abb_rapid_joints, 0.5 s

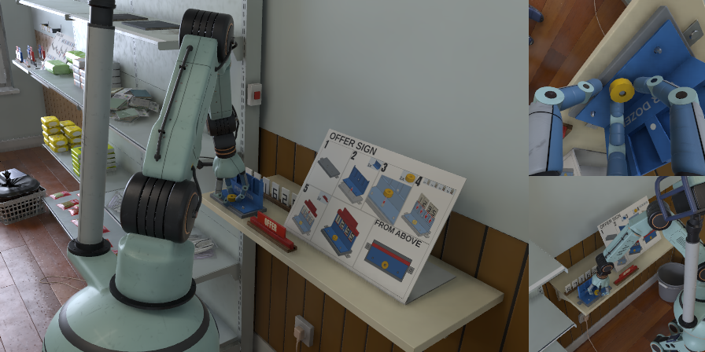R joints -44 29 108 -27 29 56, 372 341 892, 21 3 -98, 96 18 21, 32, tips 0 -29 146, 27 16 147, -10 6 148. Torso joints 263. Base. Camera -404 -780 1527, 57 72 -38, 79 -61 3
MoveAbsJ [-44.4,28.9,108.3,-26.9,29.5,55.6], vmax, fine, tool0;
g_MoveTo 32.5;
Set_thumb [0.0,-28.9,146.2];
Set_index [27.5,16.0,147.1];
Set_middle [-10.3,6.1,147.7];
Set_torso [263.5];
Set_base [0.0,0.0,0.0];

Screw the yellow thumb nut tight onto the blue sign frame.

MoveAbsJ [-44.5,28.9,108.4,-27.0,29.5,55.8], vmax, fine, tool0;
g_MoveTo 4.1;
Set_thumb [0.0,-2.4,134.1];
Set_index [-8.0,-4.4,125.4];
Set_middle [21.2,-12.5,118.6];
Set_base [-0.1,0.0,0.0];
